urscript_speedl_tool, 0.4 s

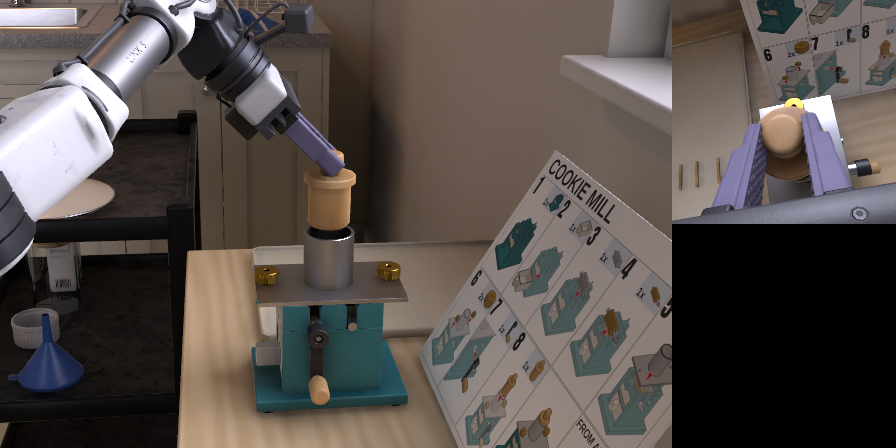R -3 280 946, 69 72 11, 14 1 -99, 27. Base. Camera 554, 1 35 94, 100 -2 0

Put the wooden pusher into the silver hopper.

speedl(in_tool([-0.041, 0.004, 0.043, 0.00, 0.00, 0.00]), a=5)
rq_move(255)
set_base([0.000, 0.000, 0.000])
